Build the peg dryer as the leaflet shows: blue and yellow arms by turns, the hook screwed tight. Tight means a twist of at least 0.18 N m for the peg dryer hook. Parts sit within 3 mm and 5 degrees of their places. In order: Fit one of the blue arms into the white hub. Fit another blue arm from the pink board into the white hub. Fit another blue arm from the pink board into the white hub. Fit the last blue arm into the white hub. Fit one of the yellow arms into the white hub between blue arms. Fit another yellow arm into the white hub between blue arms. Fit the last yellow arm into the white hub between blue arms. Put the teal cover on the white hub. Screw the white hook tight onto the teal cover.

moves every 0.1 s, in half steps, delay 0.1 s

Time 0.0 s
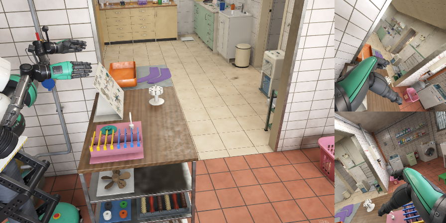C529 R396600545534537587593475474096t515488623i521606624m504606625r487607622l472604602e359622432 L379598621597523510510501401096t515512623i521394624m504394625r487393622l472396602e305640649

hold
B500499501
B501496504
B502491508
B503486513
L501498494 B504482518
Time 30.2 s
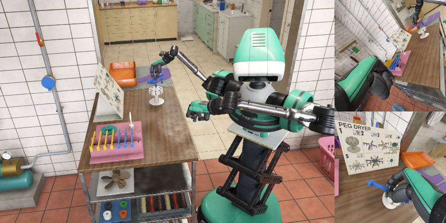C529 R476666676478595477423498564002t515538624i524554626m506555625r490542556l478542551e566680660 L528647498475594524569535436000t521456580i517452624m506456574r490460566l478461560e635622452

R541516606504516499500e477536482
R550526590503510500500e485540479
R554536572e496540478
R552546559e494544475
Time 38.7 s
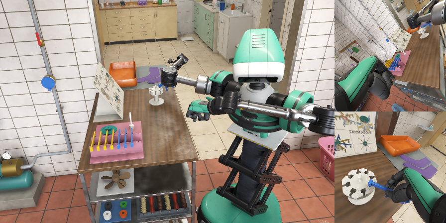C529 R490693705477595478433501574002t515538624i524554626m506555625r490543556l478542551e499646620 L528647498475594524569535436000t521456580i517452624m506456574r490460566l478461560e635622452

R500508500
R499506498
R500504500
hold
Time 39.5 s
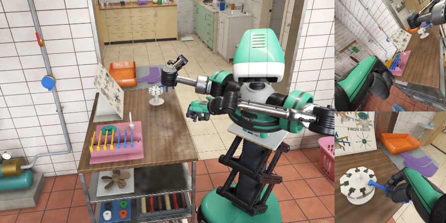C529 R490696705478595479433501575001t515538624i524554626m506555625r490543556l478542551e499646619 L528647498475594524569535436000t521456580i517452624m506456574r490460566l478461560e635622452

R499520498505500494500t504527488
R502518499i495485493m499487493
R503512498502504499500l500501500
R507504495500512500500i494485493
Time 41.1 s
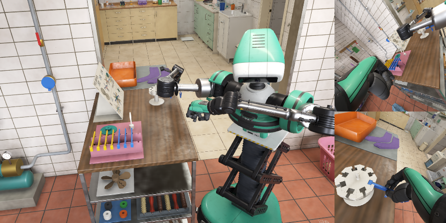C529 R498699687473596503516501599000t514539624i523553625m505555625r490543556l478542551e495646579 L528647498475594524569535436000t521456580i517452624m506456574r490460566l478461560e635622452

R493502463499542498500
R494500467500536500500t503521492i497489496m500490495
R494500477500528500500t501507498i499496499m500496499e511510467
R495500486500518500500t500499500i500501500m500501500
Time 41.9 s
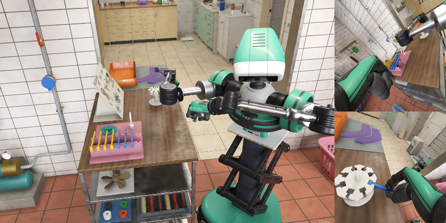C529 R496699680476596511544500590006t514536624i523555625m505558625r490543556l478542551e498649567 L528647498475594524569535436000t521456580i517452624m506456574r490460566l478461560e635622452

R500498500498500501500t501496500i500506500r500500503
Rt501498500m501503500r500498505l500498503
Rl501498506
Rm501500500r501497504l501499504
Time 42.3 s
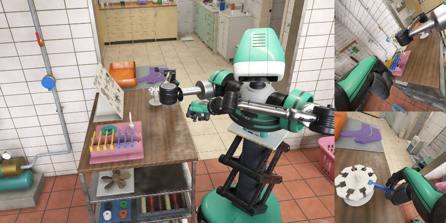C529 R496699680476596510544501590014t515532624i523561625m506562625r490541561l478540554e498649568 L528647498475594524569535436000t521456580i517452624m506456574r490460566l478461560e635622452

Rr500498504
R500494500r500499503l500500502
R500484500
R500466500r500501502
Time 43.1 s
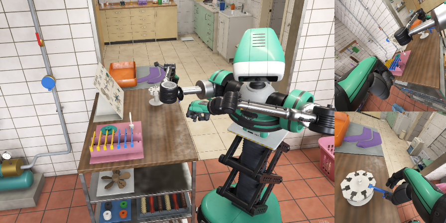C529 R495686679475596509540501592014t515532624i523561625m506562625r490540566l479540559e499645566 L528647498475594524569535436000t521456580i517452624m506456574r490460566l478461560e635622452

R476456463500460500500
R468470452501450502500
R464480447501444502500e527450466
R460486445501440502500
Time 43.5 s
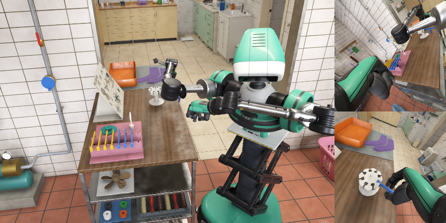C529 R489679669473596502509501600014t515532624i523561625m506562625r490540566l479540559e503637560 L528647498475594524569535436000t521456580i517452624m506456574r490460566l478461560e635622452

R460486445500438503500
R461486442498438501500
R461486442500440500500
R459486443501440502500
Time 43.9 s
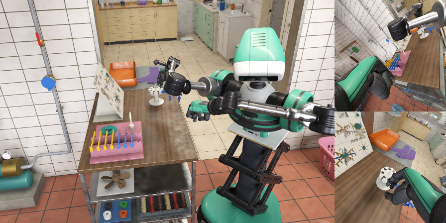C529 R481676657474596490466501594014t515532624i523561625m506562625r490540566l479540559e507629556 L528647498475594524569535436000t521456580i517452624m506456574r490460566l478461560e635622452

R459486443500440503500
R459486443498438501500
R458488441498438501500
R459490436498442501500e515466507
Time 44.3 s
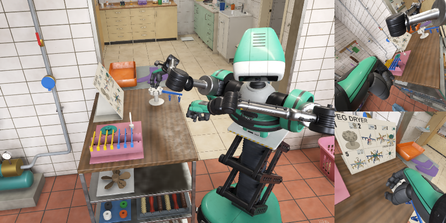C529 R473674645479596480430500571014t515532624i523561625m506562625r490540566l479540559e510623557 L528647498475594524569535436000t521456580i517452624m506456574r490460566l478461560e635622452

R462494424498446501500e520474493
R465500407498450501500
R466506391498454501500
R469512377497460500500
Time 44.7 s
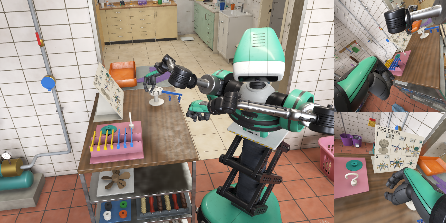C529 R465674626487595473409500542014t515532624i523561625m506562625r490540566l479540559e515620552 L528647498475594524569535436000t521456580i517452624m506456574r490460566l478461560e635622452

R473516369497464500500e532558428
R474518364498466501500e529602420
R474522361498464501500e528626429
R471520361497464500500e532624445
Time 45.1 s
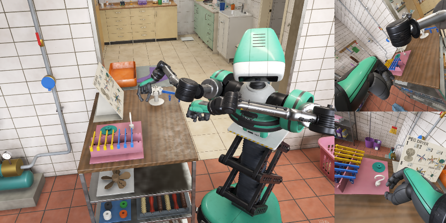C529 R460677599494595470402500518014t515532624i523561625m506562625r490540566l479540559e522637537 L528646498475594524569535436000t521456580i517452624m506456574r490460566l478461560e636622452

R473520362497464500500e536622457
R474520364497466500500e536618472
R473524367496470501500e536614484
R473528377497476500500e532604497
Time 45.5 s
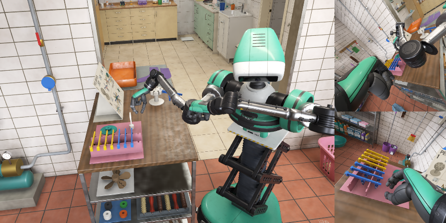C529 R455681572501595469400500495014t515532624i523561625m506562625r490540566l479540559e529661530 L528647498475594524569535436000t521456580i517452624m506456574r490460566l478461560e635622452

R472534389497484500500e531594505
R472534407497490500500e525580511
R475534424e520570515
R479528444e516554516
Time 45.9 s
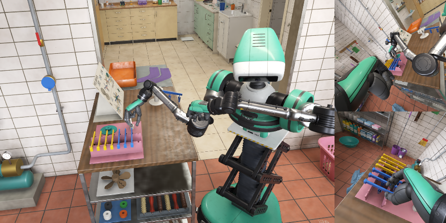C529 R450688552505595469401501486014t515532624i523561625m506562625r490540566l479540559e534677532 L528646498475594524569535436000t521456580i517452624m506456574r490460566l478461560e635622452

R485520462e511538512
R492510479e506520508
R497504492498500501500
R499500498
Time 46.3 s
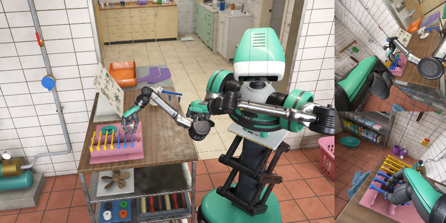C529 R448691547505595468401500487014t515532624i523561625m506562625r490540566l479540559e536682534 L528647498475594524569535436000t521456580i517452624m506456574r490460566l478461560e635622452

hold
hold
R498526504e503530515
R497550507e507556530
R499558506e510564535
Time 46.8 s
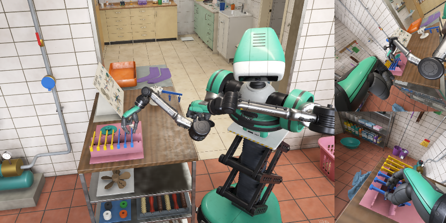C529 R448694547504595468401500487014t515532624i523561625m506562625r490540566l479540559e536688536 L528647498475594524569535436000t521456580i517452624m506456574r490460566l478461560e635622452

R500544503e511550529
R501526502e508530519
Rt500502500i500498500m500499501
Rt500504500i500496500m499497501
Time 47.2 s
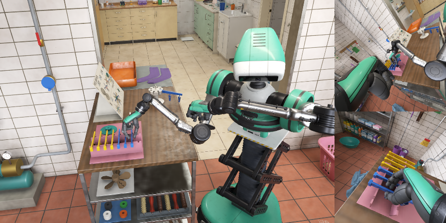C529 R448700548503595468401498487013t515532624i523561625m507559624r490540566l479540559e538694540 L529646498475594524569535436000t521456580i517452624m506456574r490460566l478461560e636622452

Rt500504500i500496500
R499516498t500504500i500495500m500497501
Rt500504500i500495500m500502500
Rt500502500i500495500
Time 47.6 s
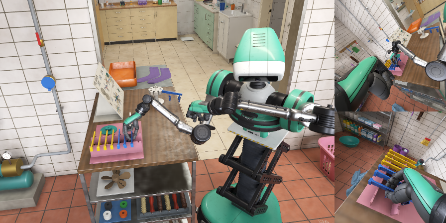C529 R447702548504595468401499487005t515536624i523556625m506555625r490540566l479540559e538695541 L528647498475594524569535436000t521456580i517452624m506456574r490460566l478461560e635622452

Rt500501500i500499500m500499500
Rt500504498i499497498m500496499r500500499
Rt501508497i499495497m500494498r500500497l500500497
Rt501511496i499494497m500494497
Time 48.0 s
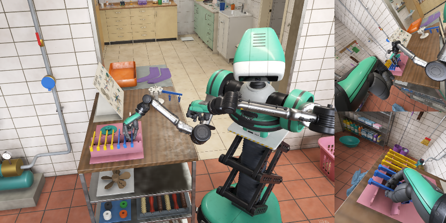C529 R447702548504595468401500487003t515537624i524555625m506555625r490540566l479540559e538695540 L528647498475594524569535436000t521456580i517452624m506456574r490460566l478461560e635622452

Rm499495498r500500497
Rr500500497l501501498
Rl501501498
Rm500495498r500500497l501501498
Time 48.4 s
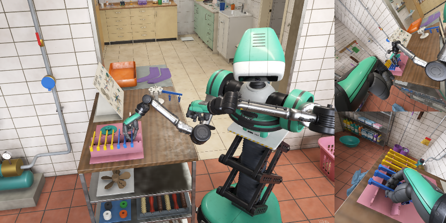C529 R447702547504595468401500487002t515538624i524555625m506555625r490540562l479540556e538695540 L528647498475594524569535436000t521456580i517452624m506456574r490460566l478461560e635622452

Rr500500497l500500498
hold
R500494500r500501497l500500498
R500488500e495504506
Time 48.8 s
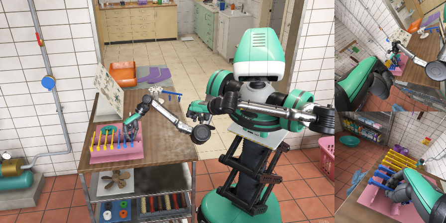C529 R447702547504595468401500487002t515538624i524555625m506555625r490540559l479540553e538695540 L528647498475594524569535436000t521456580i517452624m506456574r490460566l478461560e635622452

R500472500e484510516
R501454502r500501499l500501499e473512527
R501432504e460510536
R501416509e445504547
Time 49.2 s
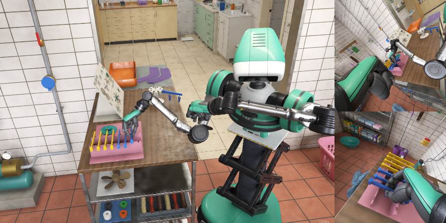C529 R447693548504595468401500487002t515538624i524555625m506555625r490541557l478541552e533697545 L528647498475594524569535436000t521456580i517452624m506456574r490460566l478461560e635622452

R504410519r499501499l500500499e433500558
R508414536e432488553
R510424559500502500500e455448495
R515436583e477402437
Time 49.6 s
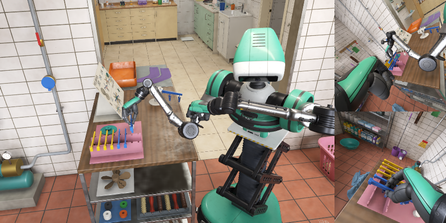C529 R449676555503595469401499488002t515538624i524555625m506555625r490542556l478541551e521693553 L528647498475594524569535436000t521456580i517452624m506456574r490460566l478461560e635622452

R521454598499504498500e485382427
R524470613500506497500e479392456
R524484623502510499500e469410488
R524492633502512499500e461424508
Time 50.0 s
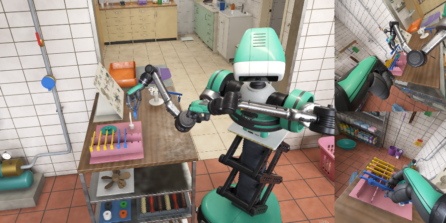C529 R453669576503594467400500492002t515538624i524555625m506555625r490542556l478541551e517672543 L528646498475594524569535436000t521456580i517452624m506456574r490460566l478461560e636622452

R523498636502514499500e454434528
R526498636502516499500e450440543
R526500636503516500500e449444556
R526498636503516500500e453432561
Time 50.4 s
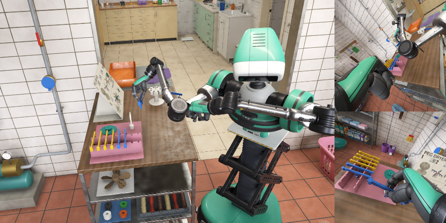C529 R458669603499594467400500502002t515538624i524555625m506555625r490542556l478541551e507659551 L528647498475594524569535436000t521456580i517452624m506456574r490460566l478461560e635622452

R526498636502514499500e459408566
R526496636502514499500e468390572
R526498636502516499500e479382584
R528498635502516499500e490388593 Le500500500
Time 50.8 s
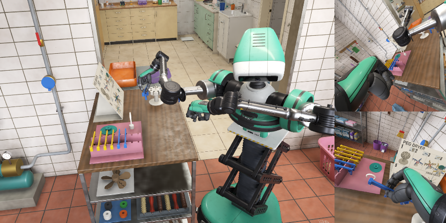C529 R463669630496594467401501512002t515538624i524555625m506555625r490542556l478541551e500638566 L528647498475594524569535436000t521456580i517452624m506456574r490460566l478461560e635622452

R528498635502514499500e499400602
R526498636503514500500e498438610
R526498636503516500500e494478615
R525498635503516500500e496500614
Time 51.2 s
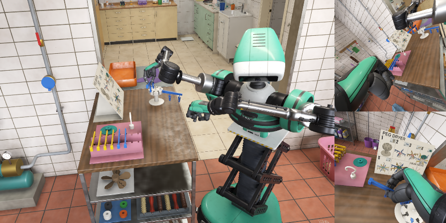C529 R468668657493594467402501522002t515538624i524555625m506555625r490542556l478541551e499625588 L528647498475594524569535436000t521456580i517452624m506456574r490460566l478461560e635622452

R526500632503516500500t502510497i499495499m499494497r500501500
R524502630503514500500
R526506626502512499500
R525516617502510499500
